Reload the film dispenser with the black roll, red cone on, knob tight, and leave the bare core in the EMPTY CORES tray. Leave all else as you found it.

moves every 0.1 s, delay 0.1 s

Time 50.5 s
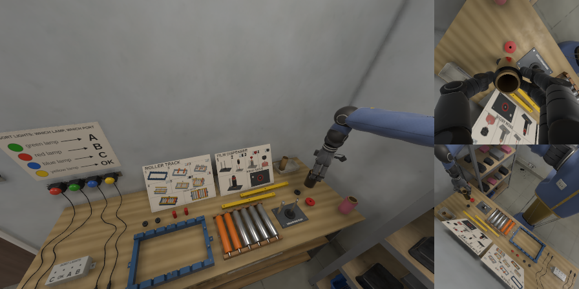C535 R637653394501600501449502414047t500465676i515535677m485535678e681543297

R454477460e504494491
R455480460e502495494
R460488464e500493498
R467495471e499491500
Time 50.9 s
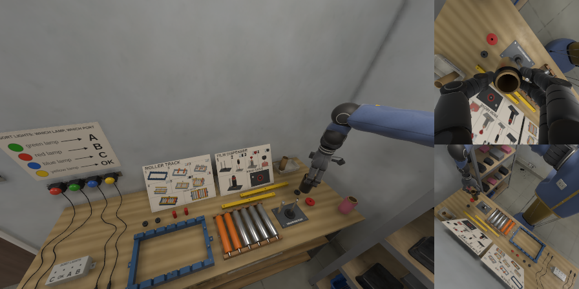C535 R619644378501600502449502414047t500465676i515535677m485535678e683541293

R479504482e499495501
R490509491
R497508497
hold
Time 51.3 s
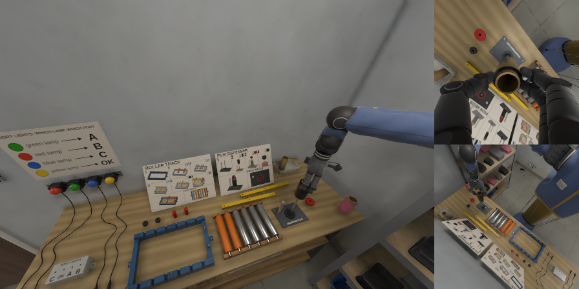C535 R610645370501600501449501414047t500465676i515535677m485535678e682538293

hold
R498498498
hold
hold
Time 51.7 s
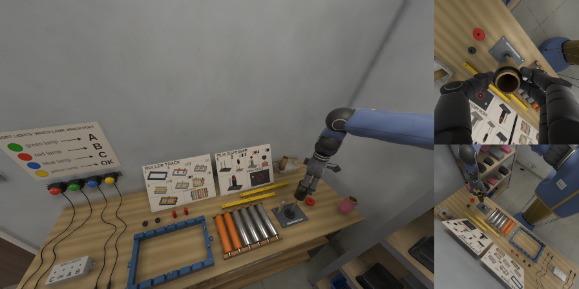C535 R610646370500600500449500414047t500465676i515535677m485535678e682538293

R498507499
R498518498
R499531498
R499540499
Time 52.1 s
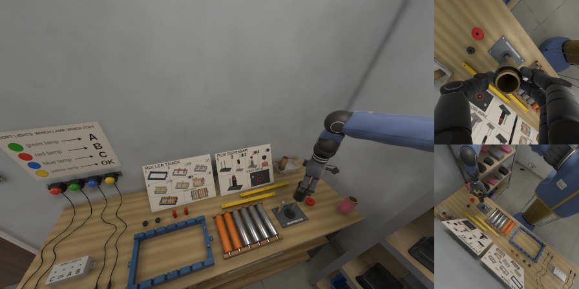C535 R610650370500600500449500414047t500465676i515535677m485535678e682540294

R499546499e498513508
R499546499e497512509
R499545498e497514508
R500542498e498516506
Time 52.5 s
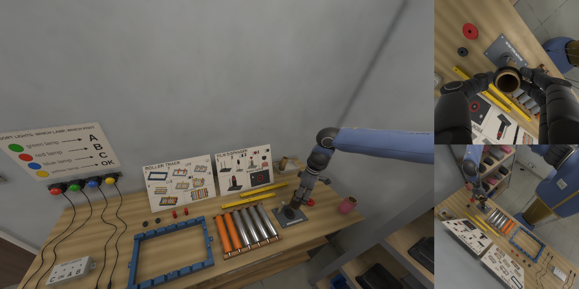C535 R610670370500600499449500414047t500465676i515535677m485535678e680545299

R500533498
R500523498
R499516498501501500500e502515498
R499511498e502515497
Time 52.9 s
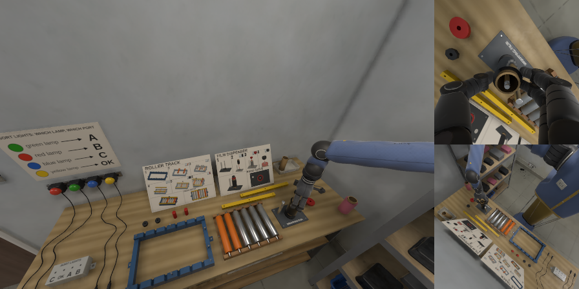C535 R610684369500600499449500414047t500465676i515535677m485535678e679550302

R499506498
hold
hold
hold
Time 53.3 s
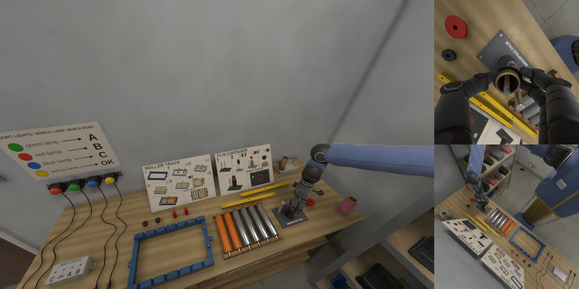C535 R610687370500600500448500415047t500465676i515535677m485535678e679553302

Rt500515496i500488497m500487497
R499500499t500499500i500499500m500499500
R499499499t500499500i500501500m500501500
R499497499t500498500i500503500m500503500
R499489499t500498500i500504500m500504500
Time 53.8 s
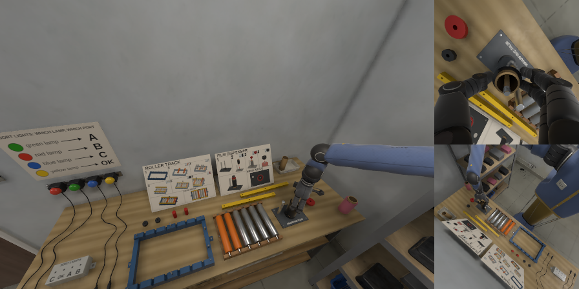C535 R610687370500600500448500415051t500463676i515536678m485537678e679553302

R498479499t500492500i500508500m500508500
R498467498500499500500t500490500i500509500m500508500
R500459498500496500500
R506460502500486500500
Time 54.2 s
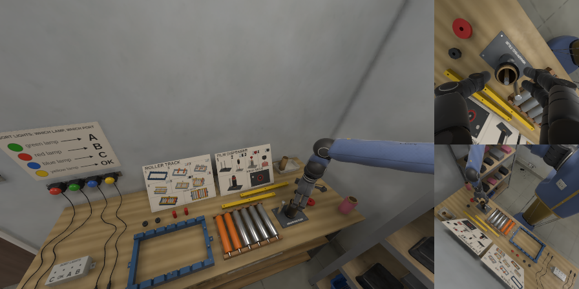C535 R610677369500600501449500414067t500454676i515544678m485544678e680551299

R514468506500475499500e504489490
R523483511499467499500
R529496514499463499500
R530507513499461500500
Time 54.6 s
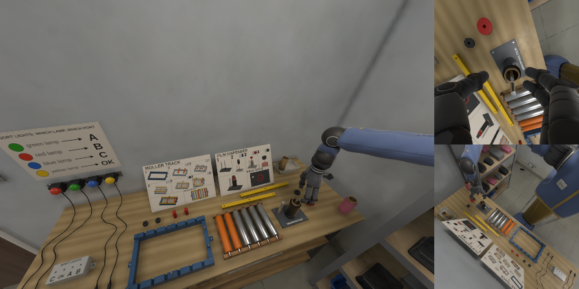C535 R618667373500600500485500401072t500452676i515546677m485546678e683547295

R528511512500460500500
R526515511501460499500e501503498
R525517511501459499500e500500501
R524518511501458499500e499503503
